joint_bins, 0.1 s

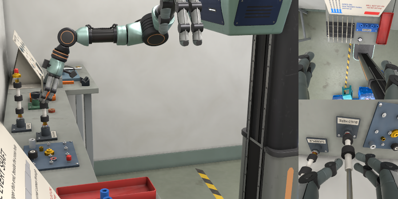R joints 4 46 83 52 -65 -105, 528 -498 1007, 42 7 -91, -15 99 1, 22, tips 0 -19 145, 12 22 147, -12 18 147. L joints 13 121 139 -59 77 -48, 314 326 1339, 0 0 -100, 0 -100 0, 126, tips 0 75 145, 12 -74 147, -12 -74 147. Torso joints 916. Base. Camera 574 1058 1436, -26 -92 -28, -96 27 0

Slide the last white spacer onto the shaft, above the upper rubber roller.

120 134 134 133 132 132 42 128 128 128 128 128 128 128 128 128 128 128 128 128 128 128 255 128 128 128 128 128 128 128 128 128 128 128 128 128
